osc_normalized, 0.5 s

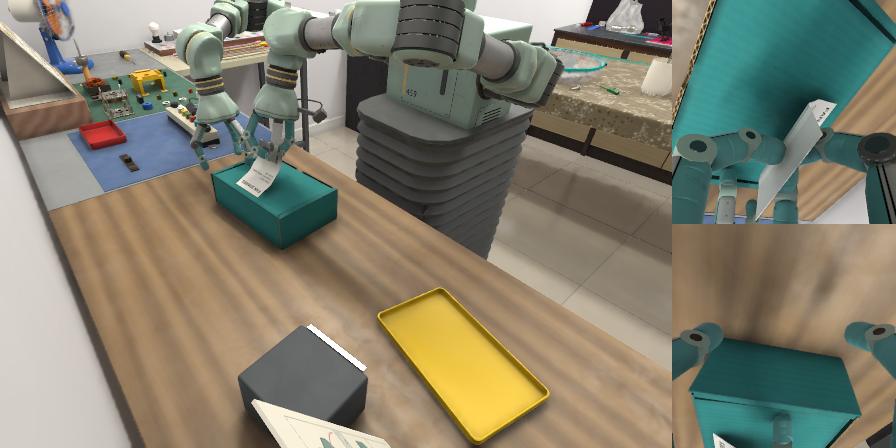R 547 -193 76, -3 22 -98, -98 19 7, 104, tips 0 -60 146, 52 30 147, -53 29 146. L 526 -45 126, 30 4 -95, 36 92 15, 1, tips 0 10 131, 7 -3 133, -7 -2 132. Base. Camera 874 622 512, -50 -63 -60, -79 62 1

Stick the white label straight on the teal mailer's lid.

[0.000, 0.000, 0.000, 0.000, 0.000, 0.000, -0.46, 0.000, 0.000, 0.000, 0.000, 0.000, 0.000, 0.007, 0.006, 0.004, -0.022, 0.000, -0.047, -0.011, 0.057, -0.001, 1.00, 0.000, 0.000, 0.000, 0.000, 0.000, 0.000, 0.000, 0.000, 0.000, 0.000, 0.000, 0.000]
